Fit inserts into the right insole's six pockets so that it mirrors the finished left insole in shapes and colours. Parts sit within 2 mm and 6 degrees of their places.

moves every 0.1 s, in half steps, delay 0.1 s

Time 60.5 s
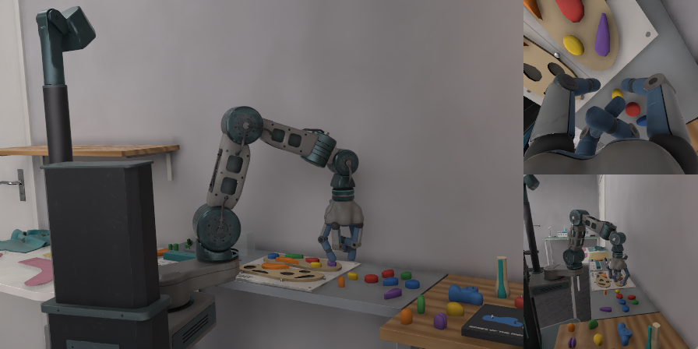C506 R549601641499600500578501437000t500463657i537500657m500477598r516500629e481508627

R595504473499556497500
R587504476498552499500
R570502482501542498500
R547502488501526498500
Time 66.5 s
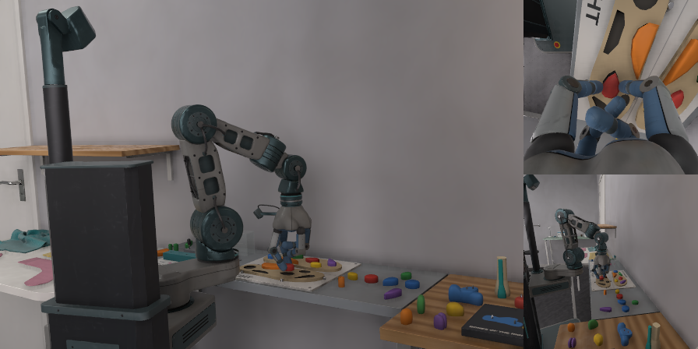C506 R511603644500600500590500544000t500469658i531500658m500477598r516500629e452506618

R500516500
R500510500
hold
hold
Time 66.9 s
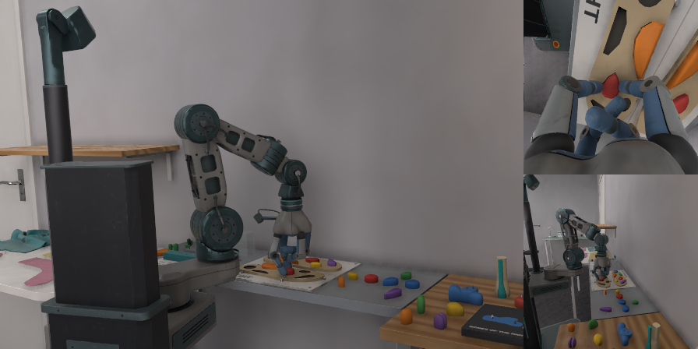C506 R511606644500600500590500545000t500469658i532500658m500477598r516500629e454505618

hold
Rt500499500i501500500
hold
Rt500499500
Rt500499500i501500500
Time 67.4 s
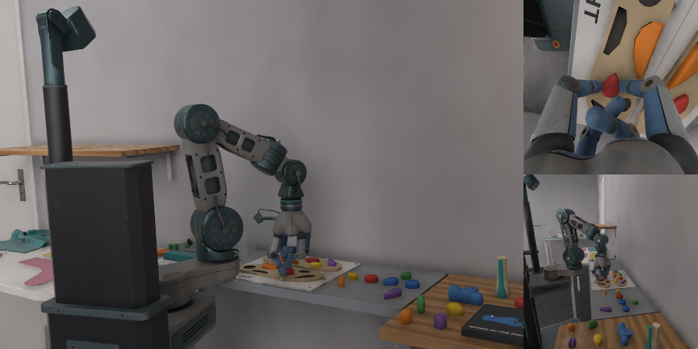C506 R511606644500600500590500545000t500468658i533500659m500477598r516500629e454505618

hold
Rt500499500i501500500
Rt500499500
Rt500498500i501500500
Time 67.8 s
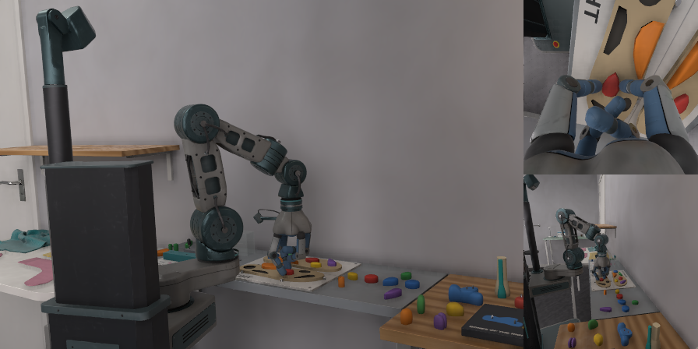C506 R511606644500600500590500545000t500466658i534500659m500477598r516500629e454505618

Ri501500500
Rt500498500i501500500
Rt500498500i502500500
Rt500498500
hold
R500494500
R500482500
R515472497500510500500
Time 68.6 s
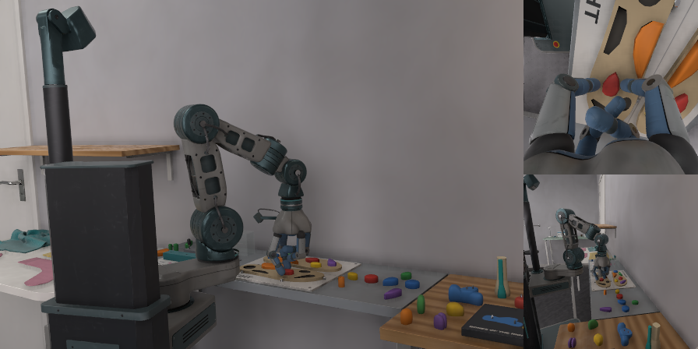C506 R511605643500600500590500545000t500463658i536500659m500477598r516500629e454506618

R544468489500528500500i501500499
R573476482500542500500
R594492475500552500500t500500499
R604504473500556500500
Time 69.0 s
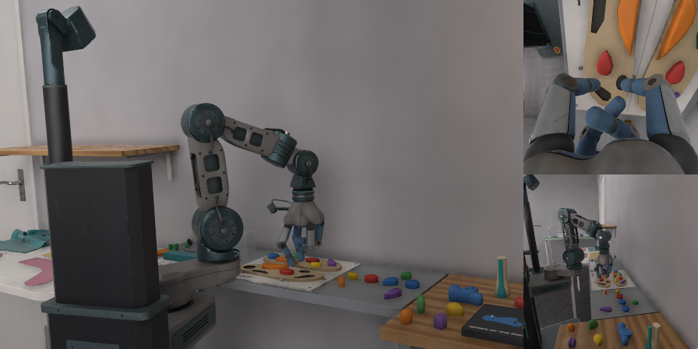C506 R522600641500600500597500524000t500463658i536500658m500477598r516500629e458505619

R607510472500556500500
R602510474499554497500
R592508480499548497500
R571506485501538498500
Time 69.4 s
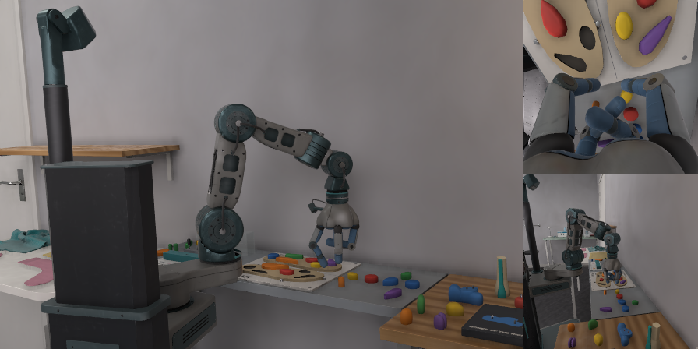C506 R543602635499600500599501485000t500463657i536500658m500477598r516500629e477506622

R548504489501526498500
R526502493499514497500
R510500498
hold
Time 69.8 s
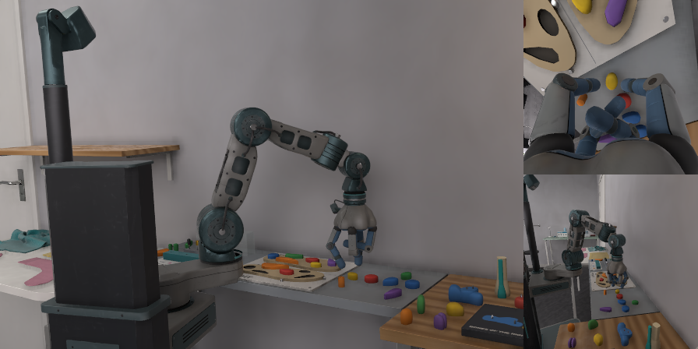C506 R552603633499600500595501468000t500463657i536500658m500477598r516500629e487509622

hold
hold
R500506500500502500500
R499514502500506500500
R499524502500506500500
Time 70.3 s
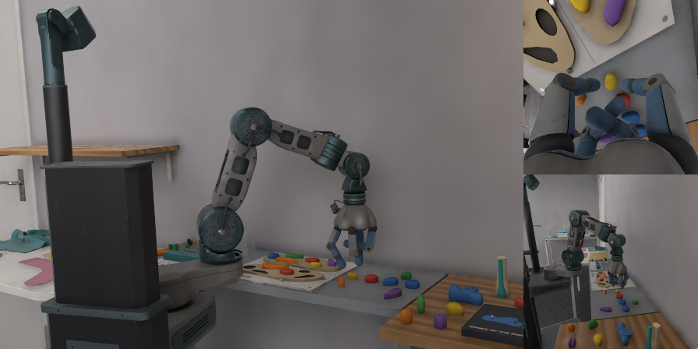C506 R552603633500600500595500468000t500463657i536500658m500477598r516500629e487509622

R497530501500506500500
R498528499
R500518500
R499510502
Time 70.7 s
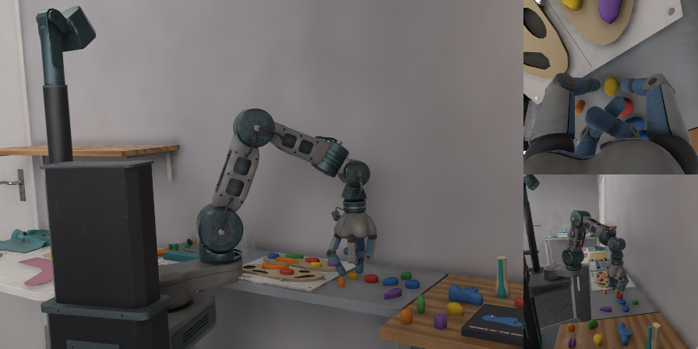C506 R552608634500600500593500464000t500463657i537500658m500477598r516500629e489510623

hold
R500500500
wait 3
Rt500504502i497500501
hold
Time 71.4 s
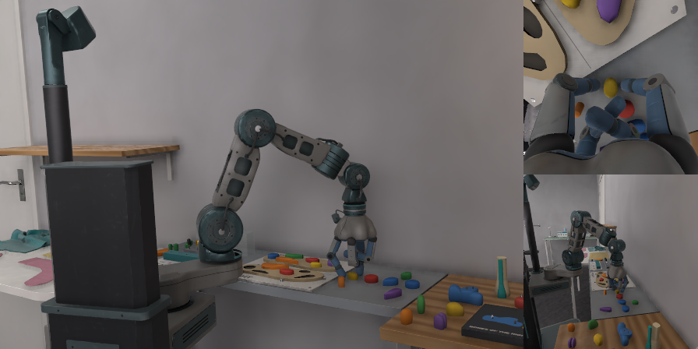C506 R552609634500600500593500464000t500463657i536500658m500477598r516500629e490510623

Rt500505501
Rt500507499i497500501
Rt500507498i497500500
Rt500505499i496500500
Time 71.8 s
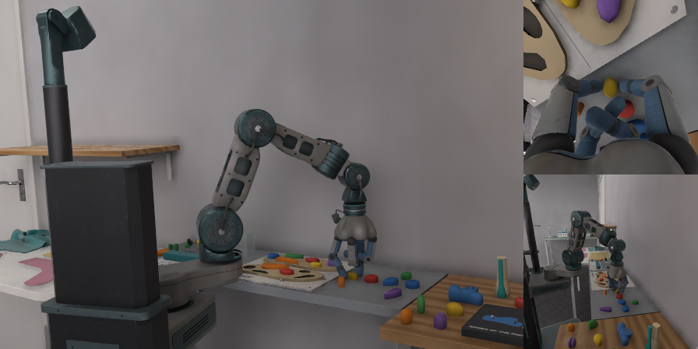C506 R552609634500600500593500464000t500469659i534500659m500477598r516500629e490510623

Ri495500499
Ri495500499
Rt500501500i495500499
Ri495500499
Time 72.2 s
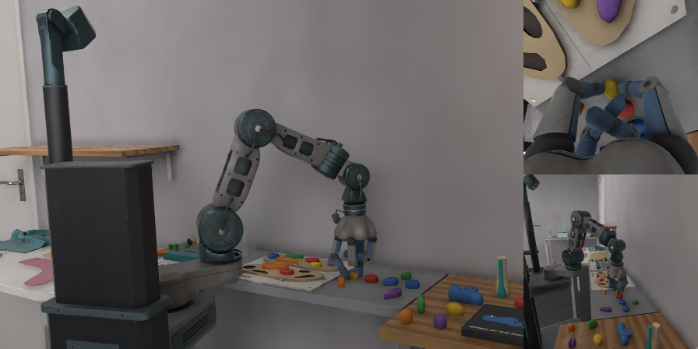C506 R552609634500600500593500464000t500473658i530500659m500477598r516500629e490510623

Rt500502499i495500499
Rt500503499i494500499
Rt500504498i494500498
R500494500t500503499i497500499
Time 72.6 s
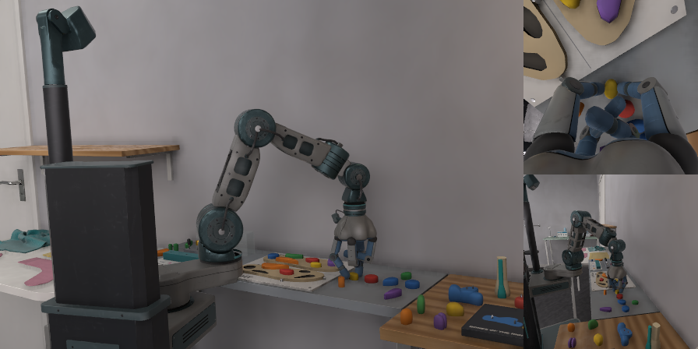C506 R552609634500600500593500464000t500473658i528500659m500477598r516500629e490510623

R499482502500498500500
R485470508500488500500t500502499i498500499
R457464518500474500500i497500499
R429470528500460500500
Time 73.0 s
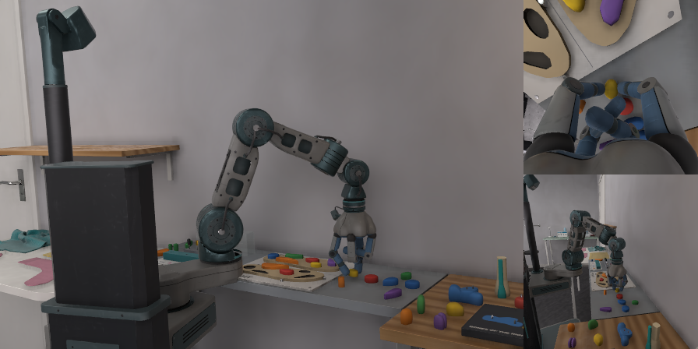C506 R551606634500600500594500467000t500474657i529500659m500477598r516500629e487509623

R408484538500452500500t500501500i496500499
R404496540499450502500
R408500538499452502500
R425502531501462503500
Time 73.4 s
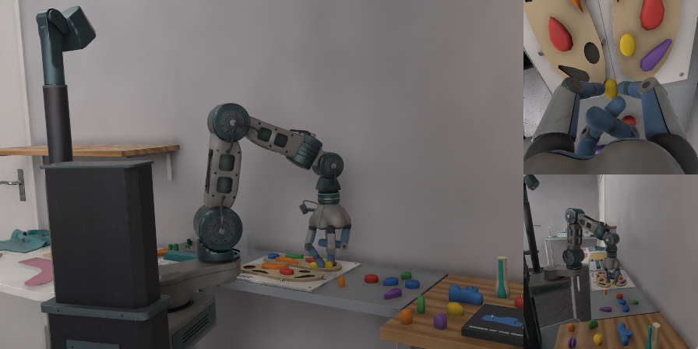C506 R534602641501600500600499499000t500473657i529500659m500477598r516500629e471505624

R451502520501476503500
R474500511501486503500
hold
R497500501500500500500
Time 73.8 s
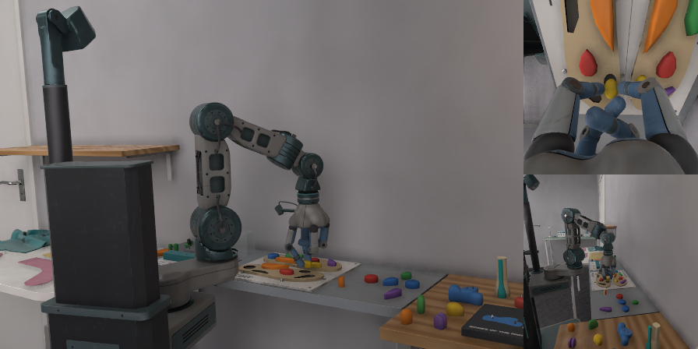C506 R523602646500600500598500519000t500473658i528500659m500477598r516500629e462505623

hold
hold
R500502500
R500508500
